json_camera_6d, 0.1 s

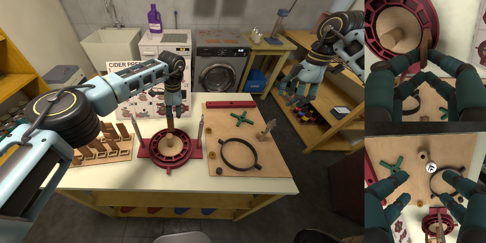R 396 -87 516, -1 68 74, -5 73 -68, 45, tips 19 -30 131, 19 30 131, -19 30 131, -19 -30 131. L -33 -27 601, 0 69 73, 2 -73 69, 2, tips 19 8 131, 19 -11 131, -19 -5 130, -19 5 130. Base. Head -6 48. Camera 1427, 0 -67 -74
{"right": {"position": [0.396, -0.087, 0.516], "rotation": [0.999, 0.039, -0.025, -0.045, 0.735, -0.677], "gripper": 0.045, "thumb": [0.019, -0.030, 0.131], "index": [0.019, 0.030, 0.131], "middle": [-0.019, 0.030, 0.131], "ring": [-0.019, -0.030, 0.131]}, "left": {"position": [-0.033, -0.027, 0.601], "rotation": [-1.000, -0.009, 0.015, 0.017, -0.725, 0.688], "gripper": 0.002, "thumb": [0.019, 0.008, 0.131], "index": [0.019, -0.011, 0.131], "middle": [-0.019, -0.005, 0.130], "ring": [-0.019, 0.005, 0.130]}, "base": [0.000, 0.000, 0.000], "head": [-0.109, 0.830]}

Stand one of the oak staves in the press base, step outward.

{"right": {"position": [0.396, -0.087, 0.516], "rotation": [0.999, 0.038, -0.025, -0.045, 0.735, -0.677], "gripper": 0.045, "thumb": [0.019, -0.031, 0.131], "index": [0.019, 0.030, 0.131], "middle": [-0.019, 0.030, 0.131], "ring": [-0.019, -0.030, 0.131]}, "left": {"position": [-0.033, -0.024, 0.605], "rotation": [-1.000, -0.008, 0.017, 0.017, -0.725, 0.688], "gripper": 0.000, "thumb": [0.019, -0.008, 0.123], "index": [0.019, 0.014, 0.117], "middle": [-0.019, 0.015, 0.117], "ring": [-0.019, -0.015, 0.117]}, "base": [0.000, 0.000, 0.000], "head": [-0.109, 0.830]}
